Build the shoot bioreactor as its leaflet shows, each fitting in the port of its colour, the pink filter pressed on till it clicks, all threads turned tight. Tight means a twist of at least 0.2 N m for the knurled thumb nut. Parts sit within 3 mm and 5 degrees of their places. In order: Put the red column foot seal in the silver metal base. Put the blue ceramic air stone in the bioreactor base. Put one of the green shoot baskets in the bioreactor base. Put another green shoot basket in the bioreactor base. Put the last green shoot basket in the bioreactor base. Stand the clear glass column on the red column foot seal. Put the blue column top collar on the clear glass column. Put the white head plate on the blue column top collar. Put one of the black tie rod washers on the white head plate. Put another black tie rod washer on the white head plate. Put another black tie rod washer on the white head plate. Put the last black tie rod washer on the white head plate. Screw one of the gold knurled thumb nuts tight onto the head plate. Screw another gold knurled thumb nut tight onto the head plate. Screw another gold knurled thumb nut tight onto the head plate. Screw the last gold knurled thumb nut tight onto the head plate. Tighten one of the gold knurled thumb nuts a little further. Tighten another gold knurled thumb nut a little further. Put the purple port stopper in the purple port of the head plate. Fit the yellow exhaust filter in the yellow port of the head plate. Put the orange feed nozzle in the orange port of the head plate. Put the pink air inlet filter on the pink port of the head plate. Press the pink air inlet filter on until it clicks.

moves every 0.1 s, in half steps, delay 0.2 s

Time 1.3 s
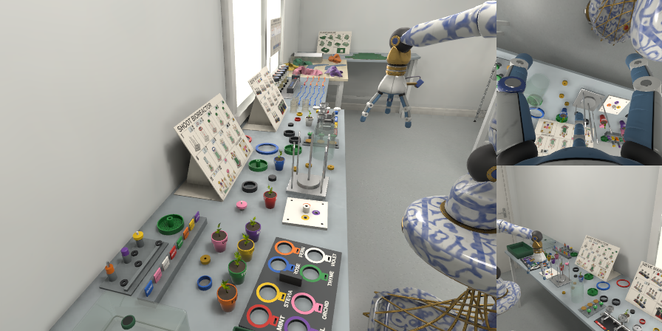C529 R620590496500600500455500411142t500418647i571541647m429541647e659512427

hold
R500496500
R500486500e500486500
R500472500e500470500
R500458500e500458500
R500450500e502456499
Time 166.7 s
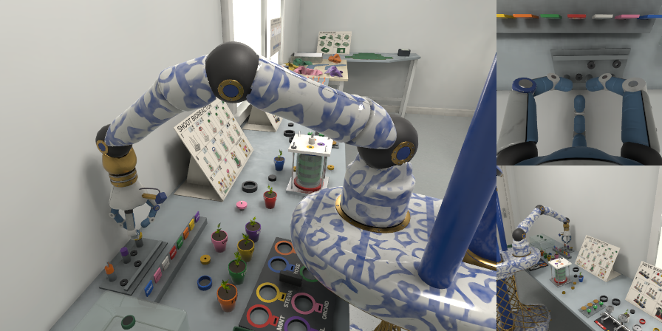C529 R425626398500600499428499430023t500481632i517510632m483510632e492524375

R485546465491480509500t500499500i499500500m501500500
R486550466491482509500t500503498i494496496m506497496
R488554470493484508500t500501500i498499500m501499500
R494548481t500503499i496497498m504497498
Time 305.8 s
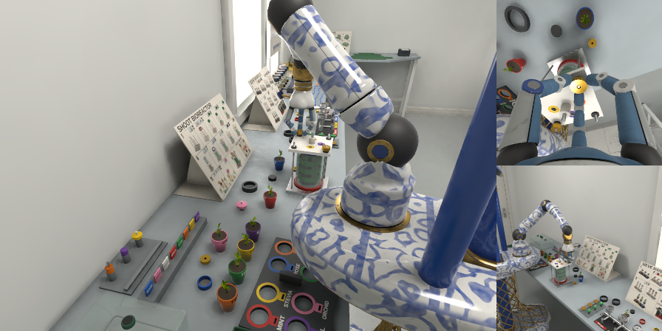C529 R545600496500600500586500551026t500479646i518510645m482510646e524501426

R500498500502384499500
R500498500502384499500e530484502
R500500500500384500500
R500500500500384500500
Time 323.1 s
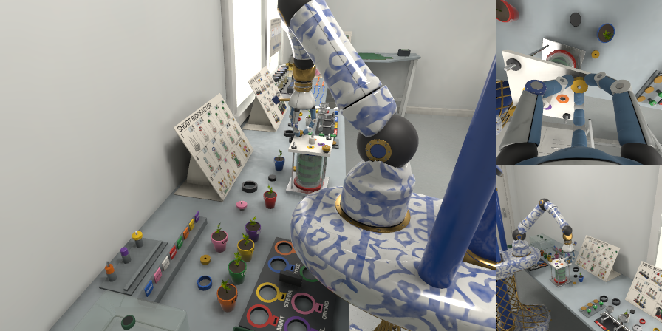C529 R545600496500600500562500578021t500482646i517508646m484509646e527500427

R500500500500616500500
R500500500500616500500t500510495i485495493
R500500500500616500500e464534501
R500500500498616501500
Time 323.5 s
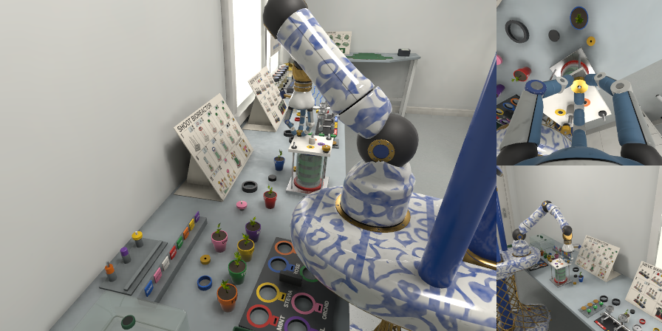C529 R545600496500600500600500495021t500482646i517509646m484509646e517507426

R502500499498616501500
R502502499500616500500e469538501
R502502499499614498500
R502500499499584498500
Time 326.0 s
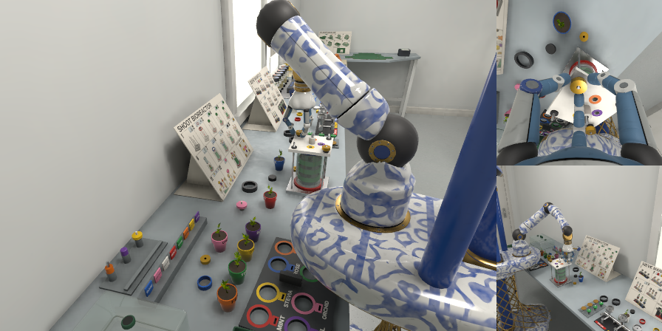C529 R545600496500600500600500492031t500476646i520512646m479512647e518506427

R500498500502384499500
R501498502500384500500
R501500502500384500500
R498500501500384500500
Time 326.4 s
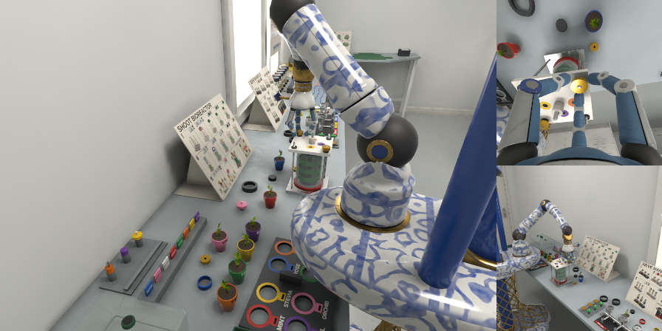C529 R545600496500600500572500569031t500476646i520512646m479512647e526500427

R500498500500384500500e531482503
R502498499500384500500
R500500500502384499500
R500500500502384499500
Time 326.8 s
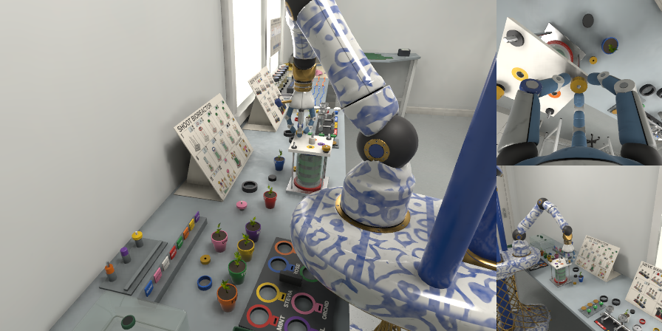C529 R545600497500600500497500600031t500476646i520512646m479512647e533497428

R500500500500382500500
R500500500500382500500
R500498500500384500500
R502498499500384500500e524494503
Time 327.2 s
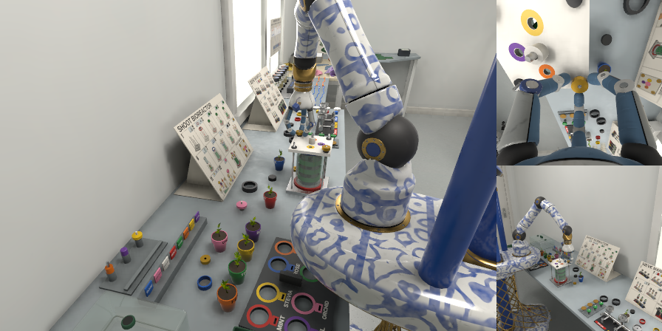C529 R545600496500600500431500572031t500476646i520512646m479512647e539494428

R500500500500384500500
R500500500500384500500
R500500500502384499500t500501500m501500500
R502500499502384499500t500505500i496498500m505498500
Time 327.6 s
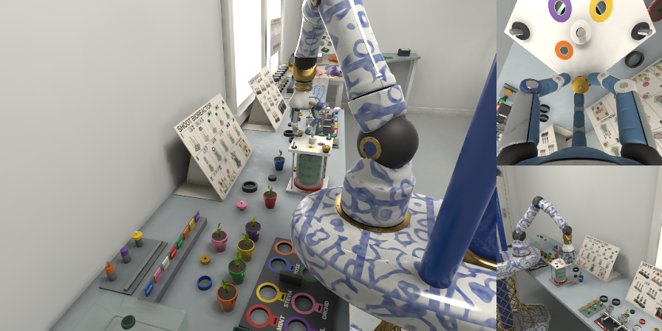C529 R545600497500600500401500486031t500476646i520512646m479512647e546492429

R500500500500386500500
R500500500500450500500t500505500m505497500
R500500500500540500500t500505500i496498500m500500499
R499500498500598500500i501500500m500500499
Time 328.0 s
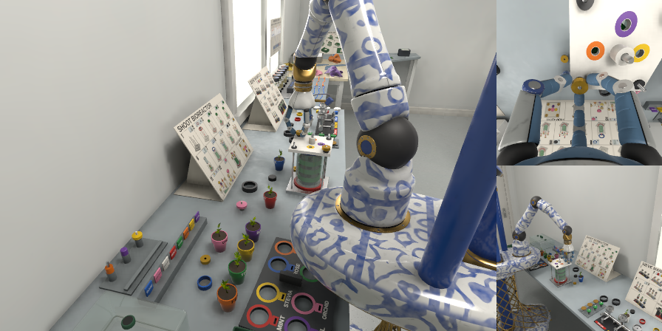C529 R545601497500600500440500420025t500480646i518511647m482510647e551492430

R500500500500616500500t500502499i496498499m505496498
R500500500498618501500t500506496i491496495m511492495e468506495
R500500500498618501500t500510495i485493493m516490493
R500500500500616500500t500510495i485493492
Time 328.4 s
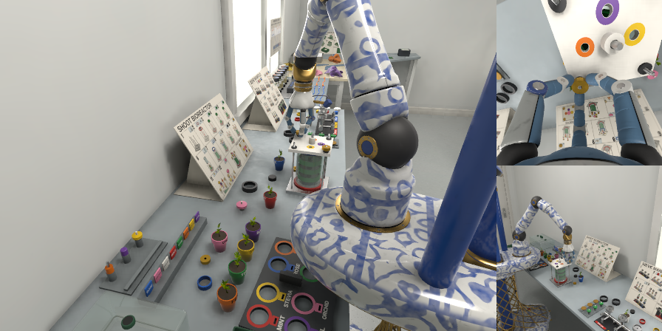C529 R545601497500600500403500474023t500482647i518510647m483510647e546492429

R500498500500616500500m514492493
R500498500500616500500m513492493
R498500501500616500500i485494493e463512495
R500498500500616500500
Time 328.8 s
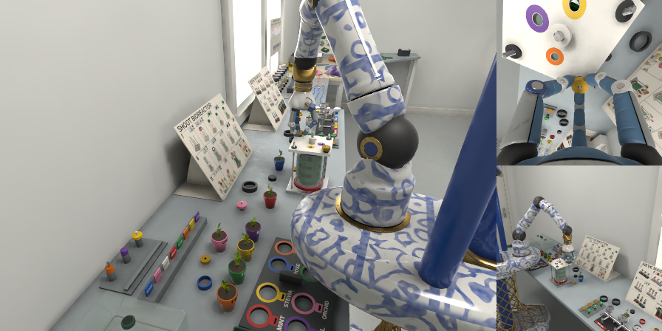C529 R545601496500600500416500554021t500482646i517509646m484509647e540494428

R498498501498616501500
R501500502498616501500
R501500502500616500500
R501500502500616500500e459520495
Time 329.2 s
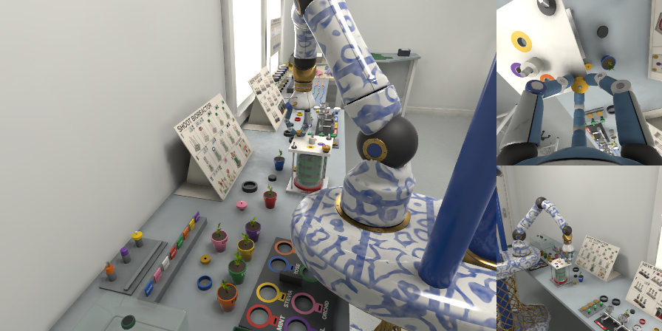C529 R545601496500600500484500599021t500482646i517508646m484509646e533497428

R500498500500616500500
R500500500500616500500t500511495i484496493m512492494
R501500502500618500500
R501500502500618500500i484498493m511490494e461530499
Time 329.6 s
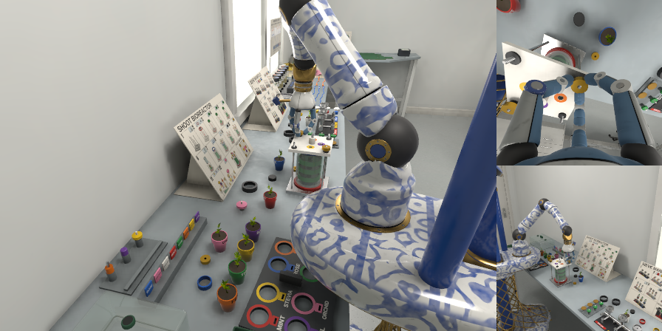C529 R545600496500600500562500578021t500482646i518507646m485510646e525501427

R501500502500618500500
R502500499498616501500i482503493m510486493
R502500499498616501500i483502494m508484493
R502502499498618501500m507482493e462538502
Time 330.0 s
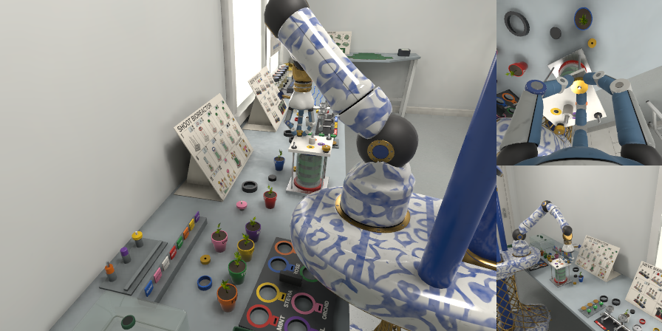C529 R545600496500600501600500506021t500482646i518506646m487513646e517507426

R500502496500618500500i484503494m506480493
R498502496499618498500i487500495
R498502496497616499500i491496496
R496502497498584501500
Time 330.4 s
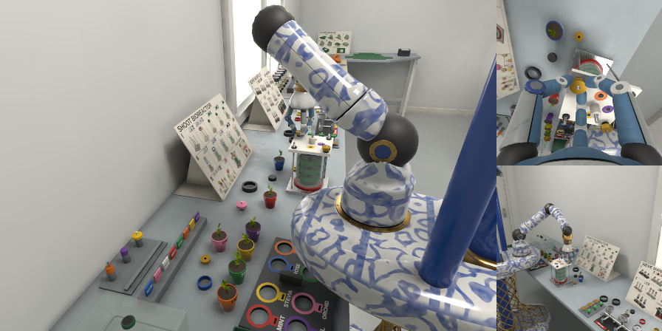C529 R546600497500600501571501430021t500481646i512511645m485512647e510514427

R496502497500538500500i493494496
hold
hold
R500500500500500500500
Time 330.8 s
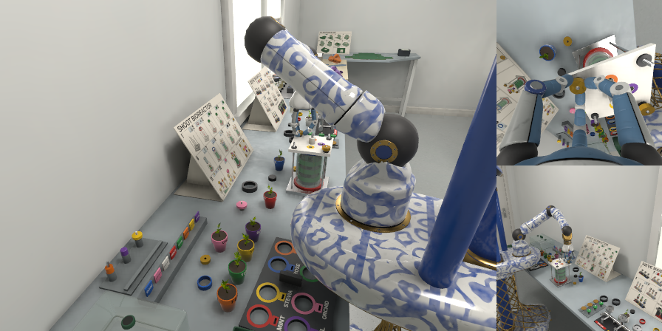C529 R546600496500600501531501405021t500481647i512511645m484511647e508517427

hold
hold
Rt500513494i494495496
R500500500500500500500
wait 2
Ri495495497
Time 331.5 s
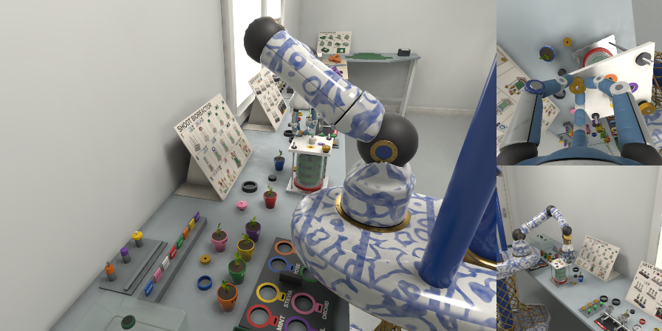C529 R546600496500600501530501405022t500479647i513510645m484512647e508517427

Rt500511495i496495498m509486494
Rt500505498i498498499m504494498
Rt500499500i500501500m499500500
Rt500499500i501501500m499500500
Rt500498500i502501500m498500500
Rt500498500m498500500
Rt500498500i502501500m498501500
hold
Ri502501500m498500500
Ri503500501
R500500500500496500500i504500501m499499499
R498500501498460501500
R497502499498416501500
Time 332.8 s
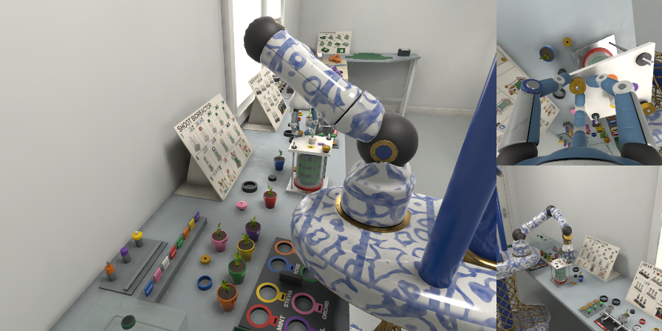C529 R546600496500600501530501405030t500476647i517512646m480513647e508517427

R498500501500390500500
R500500500500382500500i501500500e529468498
R500498500500382500500
R500498500502382499500
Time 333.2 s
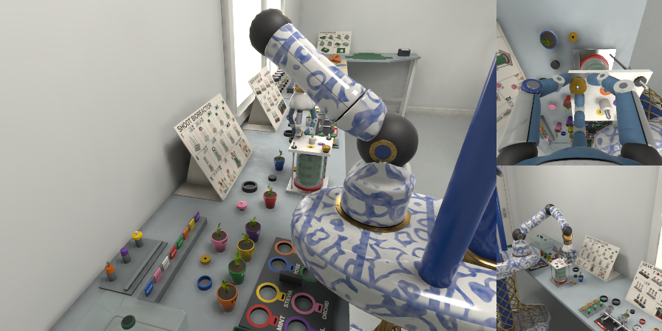C529 R545601496500600500578500438031t500476647i519512646m480512646e514511427

R500498500503382501500
R500500500500382500500e533472502
R501500502500382500500
R498498501500382500500
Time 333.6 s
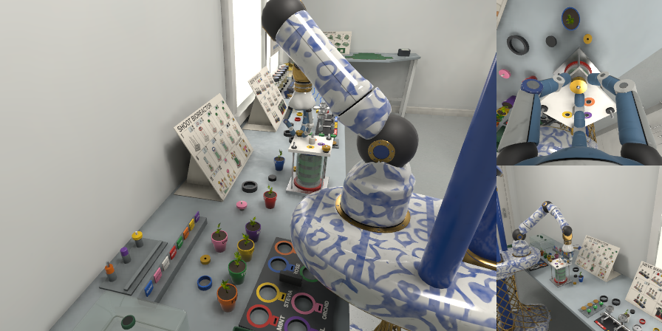C529 R545601496500600501598500518031t500476647i520511646m480512646e521504427

R500498500501382502500
R500498500500380500500
R500500500500380500500e533482502
R500498500502382499500t500502499i499500500m501499500
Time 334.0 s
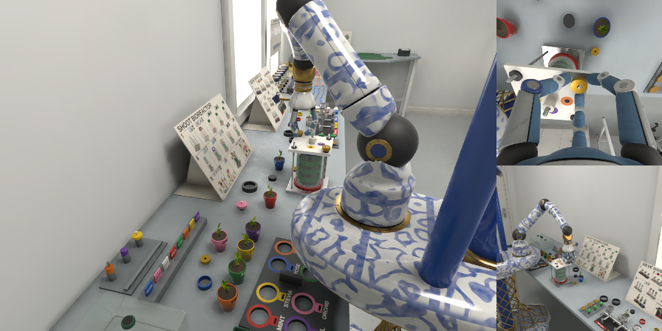C529 R545601496500600500551500586031t500476647i520511646m480512646e529499427

R500500500500382500500t500506499i496498500m504497500
R501498502500386500500t500505500
R501500502500420500500t500504500m504497500
Rt500499500i501500500m504497500
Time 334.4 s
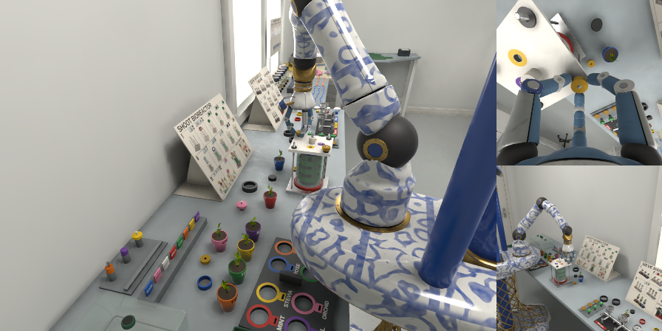C529 R545601496500600500469500595026t500480646i518511646m482511647e536495428

R499500498500492500500m504498500
Rt500503499i497497499m502499499
Rt500508498i492495497m506497497
Rt500509497i490494496m508495495
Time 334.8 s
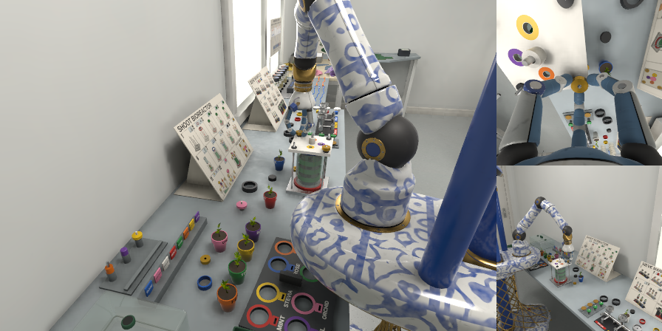C529 R545601497500600500445500584025t500479647i519512647m484509647e538495428

Rt500508497i490494496m510494495
R500500500500512500500i490494495
R500500500500536500500t500508496m510494495
R500500500500556500500
R500500500500566500500i489494495e476510497
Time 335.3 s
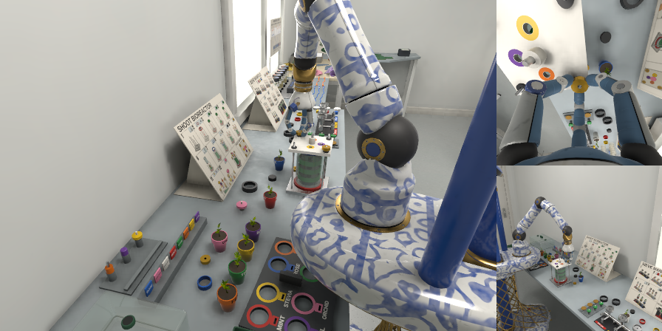C529 R545601497500600500451500587022t500481647i517510647m485509646e537495428

R500500500500568500500
R500498500500568500500t500509496m510493494
R500500500500568500500i488494494
R500500500500568500500
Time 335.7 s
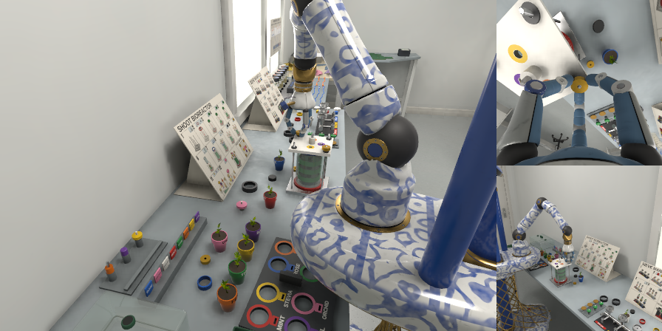C529 R545601496500600500489500599021t500481646i517510646m485509646e533496428

R500498500500566500500t500510496i487494494
R500500500500566500500m511493494
R500500500500568500500e474516498
R500500500500568500500t500511495
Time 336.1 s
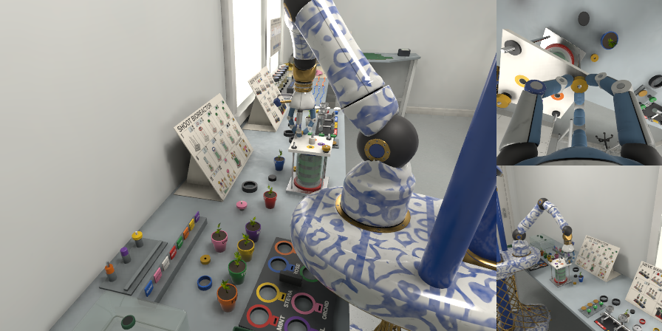C529 R545601496500600500542500591021t500481646i517510646m485509646e528499427

R499500503500568500500i486494493m511492494
R501500502500566500500i485494493m512492493
R501500502500566500500
R501500502500568500500
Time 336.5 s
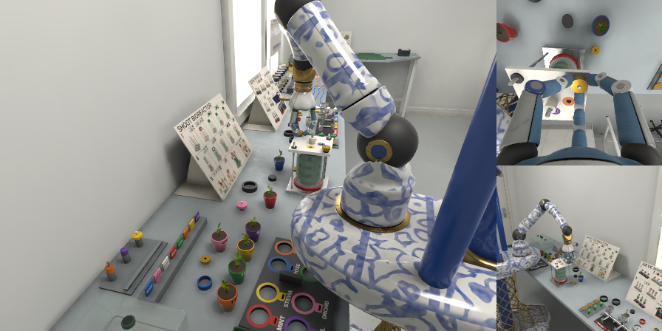C529 R545601496500600500576500565021t500481646i517510646m485509646e525501427

R501500502500568500500e475520500
R500500500500478500500t500512495i485496493m509489494
R500500500
Ri486497494m509487494
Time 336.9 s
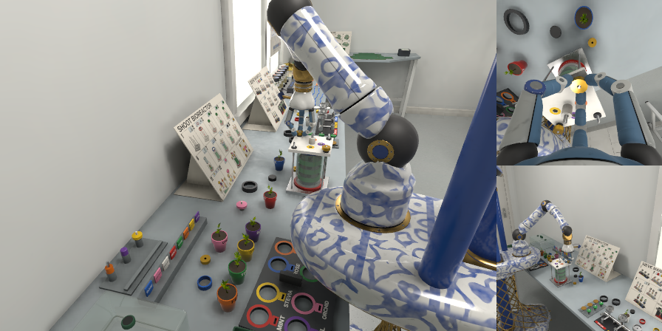C529 R545601496500600500598500521021t500481646i517508646m487512646e521504427

hold
Ri488495495
R502500499500500500500t500507497i494497497m506493497
Rt500501500i499500500m501499500
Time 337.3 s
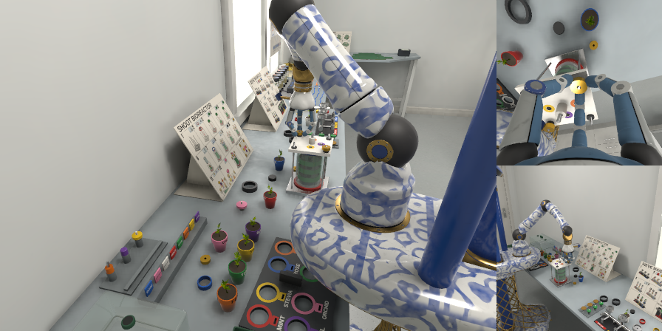C529 R545601496500600500590500543021t500480647i515511646m485510646e522503427

Rt500499500i501500500m499500500
Rt500498500i501501500m499501500
Rt500498499i501501499m498501499
Rt500498500i502501500m498501500
Ri502501500m498501500
Rt500499500i501501500m498501500
R500500500500484500500i501500500m498501500
R500500500500454500500i501500500m498500500
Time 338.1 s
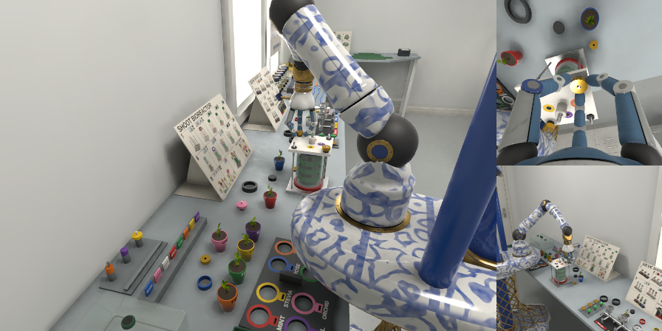C529 R545601496500600500590500543029t500477647i518512646m482512646e522503427

R502500499500444500500i502499500
R502498499500464500500
R500498500
Ri501500501
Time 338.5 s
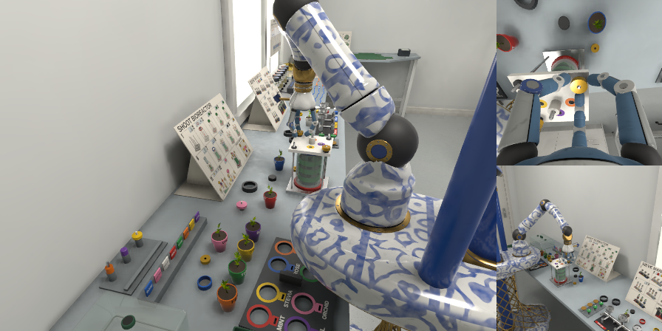C529 R546601496500600500575500566031t500476647i520512646m480512646e525501427

hold
hold
R502502499
Rt500505500i495497500m504497500
hold
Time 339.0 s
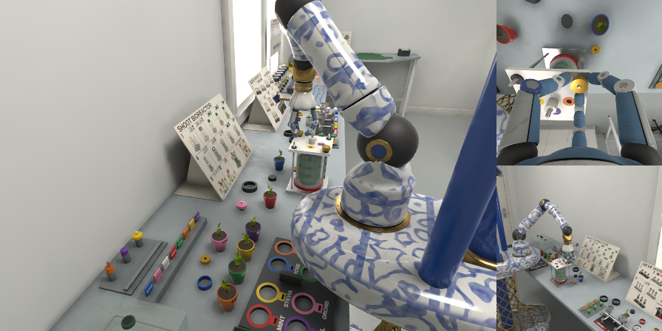C529 R546601496500600500573500568032t500476647i521512647m480512646e525501427

Rt500505500i495497500
Rt500500499i499500499m504498500
Rt500499499m504498500
Rm504498500
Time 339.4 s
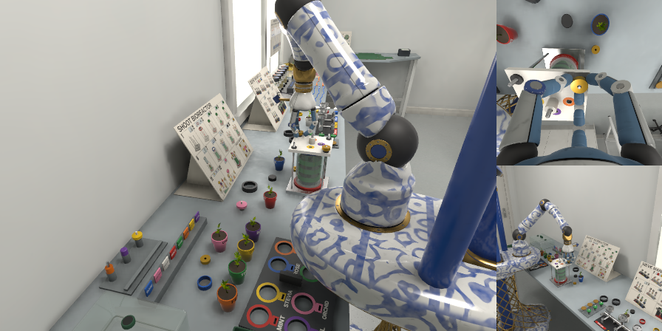C529 R546601496500600500574500568024t500479647i518510648m483509647e525501427

Rt500505498i493496497m505497497
Rt500516493i480488489m518490489
Rt500522489i472484482m525486482
hold
R500498500500502500500t500520490i474485483
R500498500500508500500
R500498500500514500500
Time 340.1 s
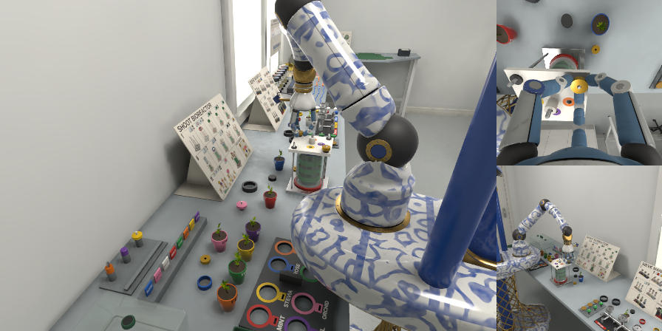C529 R546601496500600500574500568020t500481646i516510646m487508646e525501427

R500498500500518500500
R500498500500518500500t500521489i472485481m525485482
R500498500500516500500t500524487i469484478m527483479
R500498500500516500500t500526485i466483474m530481475
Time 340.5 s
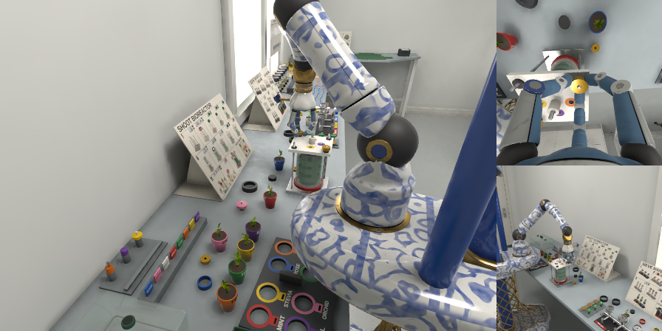C529 R546601496500600500581500559020t500481646i517509646m487508646e524502427

R500498500500518500500t500527484i464483473m530480474
R500498500500516500500
R498498501500510500500i463484472m529479474
R498498501500508500500
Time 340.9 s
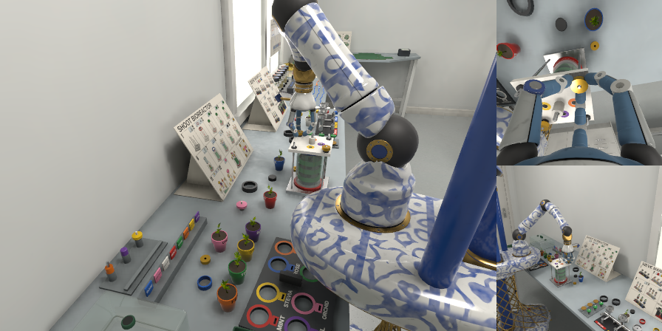C529 R546601496500600500587500549019t500481646i518507646m489509645e523502427

R500500500500500500500i462486473m528478475
hold
hold
Ri461487472m527477475
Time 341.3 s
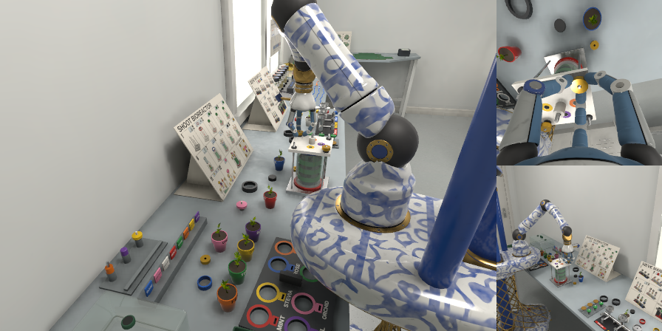C529 R546601496500600500587500549019t500481645i519507646m489510645e523502427

hold
Rt500523487i465488477m525480479
Rt500510495i484495493m511490493
Rt500499500i500500501m500501500
Rt500499500i501500500m499501500
Rt500499500i501501500m499501500
Rt500499499i501501499m499500499
Rt500496500i503503500m496502500
Rt500494500i503504499m490503500
Rt500495501i502504500
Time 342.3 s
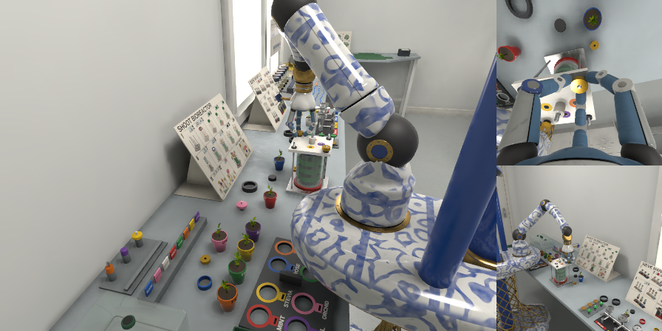C529 R546601496500600500588500548026t500478645i521508647m487511646e523502427

Rt500498501m494501501
hold
Ri500501500
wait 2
R500474500
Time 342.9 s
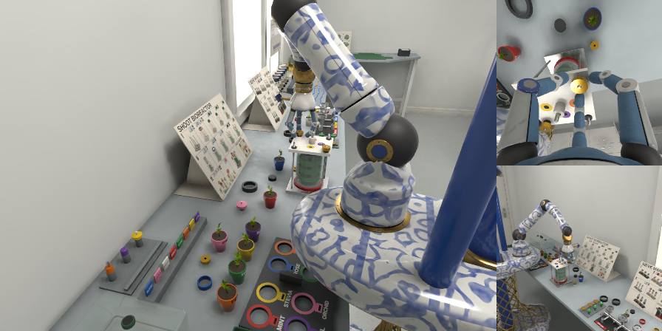C529 R546601496500600500588500548037t500473647i523513646m477514647e523502427

R499448503t500498500i502502500m497501500
R500430516495496503500
R500434534489490506500m498501500
R500470564482484510500i501500500
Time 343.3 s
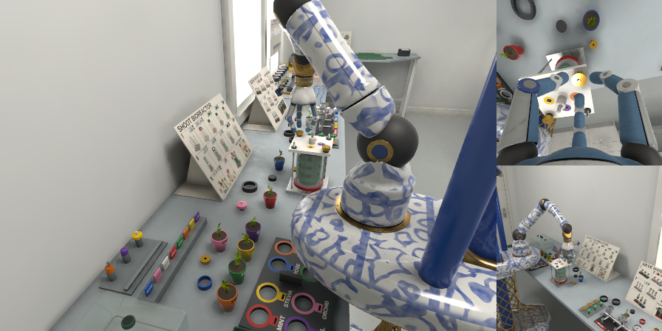C529 R545593497499600499587501549040t500472647i524514646m476514647e525500425

R499514578477480512500
R501542561482484512500
R500546530490490507500
R499526507
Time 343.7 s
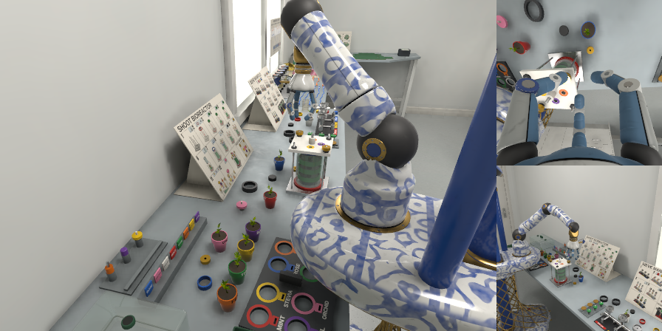C529 R545592510494599485580514558042t500471647i525514646m475515647e531510442

R498510501
hold
hold
R500526500
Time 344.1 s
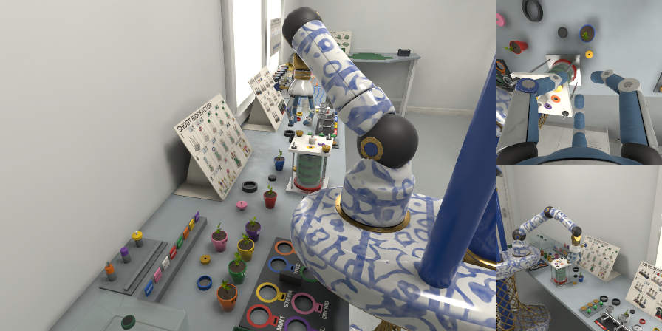C529 R545595511493598484579516559042t500471647i525514646m475515647e532513445

R501554502
R504574503501502502500e488530516
R503582501
R502584499
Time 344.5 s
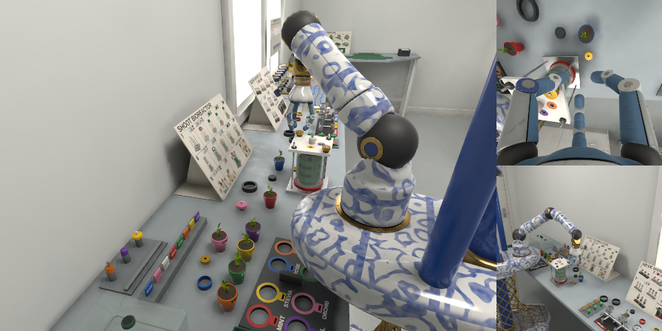C529 R545605511492598484579516559042t500471647i525514646m475515647e531516447

R500582500
R500578500
R500578500
R500578500
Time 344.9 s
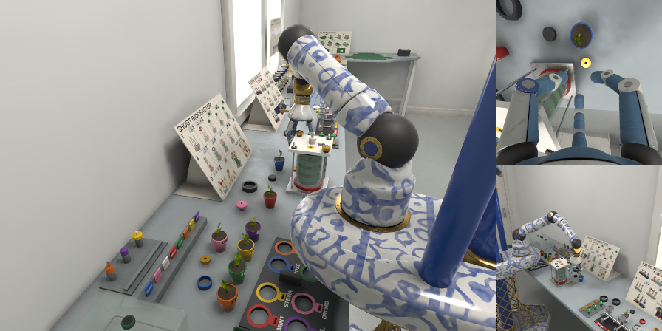C529 R546622511492598484580516558042t500471647i525514646m475515647e529524451

R500576500
R498568501
R500558500
R500546500
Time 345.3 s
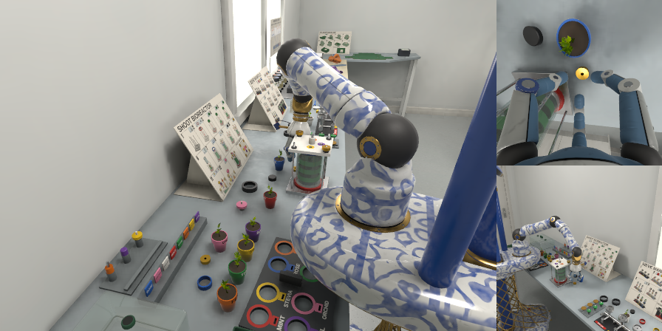C529 R546637511492598484579516559042t500471647i525514646m475515647e529533456

R500532500e496522505
R500516500
hold
hold
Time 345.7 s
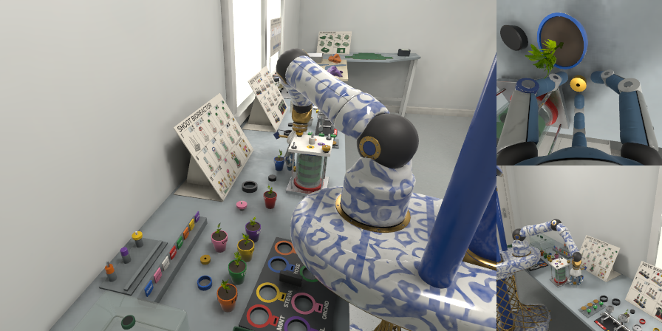C529 R545645511492598484579516559042t500471647i525514646m475515647e529538457

Rt500505500i496498500m504497500
hold
Rt500505500m505497500
Rt500505500i496498500m505497500
Rt500505500i496498500m505497500
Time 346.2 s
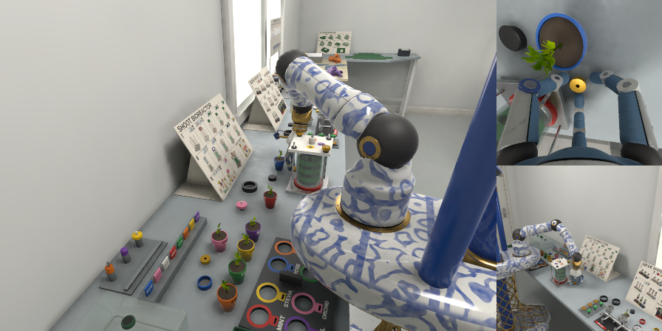C529 R546645511492598485579516559034t500476647i522513646m478512647e529538457

Rt500505500i496498500m505497500
Rt500501500i496498500m501500500
Ri496498500
Rt500499499i496498500
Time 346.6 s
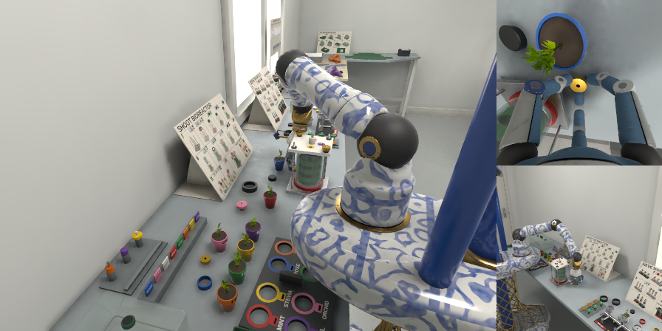C529 R546645511492598485579516559025t500480647i518510646m482511647e529538457

Ri498499500
Rt500506498i495497498m508495497
Rt500512496i489494494m514492493
Rt500515494i484491490m518489490
